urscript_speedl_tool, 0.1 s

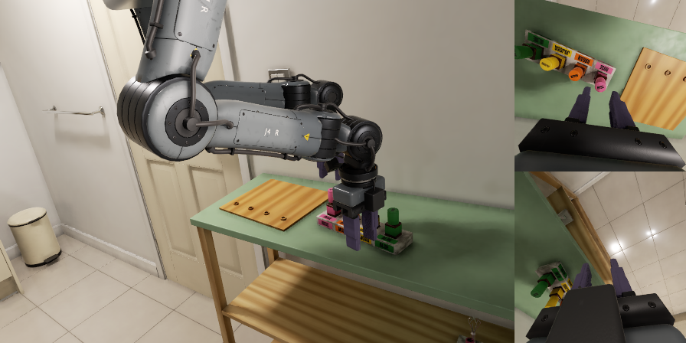R 149 416 644, 0 100 0, -83 0 -56, 38. L 142 388 925, 0 100 0, -79 0 61, 36. Base. Camera 538, -5 36 93, 99 14 0

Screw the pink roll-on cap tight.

speedl(in_tool([0.000, 0.000, 0.000, 0.00, 0.00, 0.00]), a=5) # right
rq_move(153) # right
speedl(in_tool([0.000, 0.000, 0.166, 0.00, 0.00, 0.00]), a=5) # left
rq_move(141) # left
set_base([0.000, 0.000, 0.00])
